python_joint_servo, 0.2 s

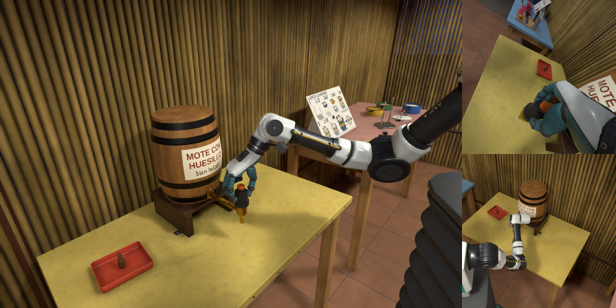R joints 18 26 94 42 -78 -26, 514 -329 184, -1 0 -100, 88 48 -1, 31, tips 15 25 124, 24 71 125, 6 71 124, -10 40 60, -21 40 54. Torso joints 456. Base. Camera 415 359 621, 17 -90 -40, -99 -16 -5
arm.servo_j([0.312, 0.446, 1.632, 0.734, -1.362, -0.447])
arm.gripper.move(0.031)
arm.move_thumb(0.015, 0.025, 0.124)
arm.move_index(0.024, 0.071, 0.125)
arm.move_middle(0.006, 0.071, 0.124)
arm.move_ring(-0.010, 0.040, 0.060)
arm.move_little(-0.021, 0.040, 0.054)
torso.move(0.456)
base.move(0.000, 0.000, 0.000)

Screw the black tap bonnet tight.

arm.servo_j([0.249, 0.310, 1.717, 0.294, -1.316, 0.044])
arm.gripper.move(0.017)
arm.move_thumb(0.019, 0.054, 0.114)
arm.move_index(0.022, 0.056, 0.121)
arm.move_middle(0.006, 0.056, 0.120)
arm.move_ring(-0.010, 0.041, 0.059)
arm.move_little(-0.021, 0.040, 0.053)
